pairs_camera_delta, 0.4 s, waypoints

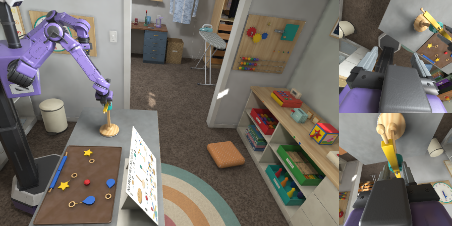R -402 -62 1315, -14 43 89, -99 -5 -13, 36. L -547 -341 1350, -12 82 56, 47 54 -70, 94. Base. Camera 992, 12 -82 -56

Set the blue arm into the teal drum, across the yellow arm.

R: position x=+0 y=-19 z=-42 rotation rx=-1.3 ry=+0.1 rz=-0.2 | L: position x=+0 y=+0 z=+0 rotation rx=+0.0 ry=+0.0 rz=+0.0 | base forward=+0 left=+0 turn_left=+0.0
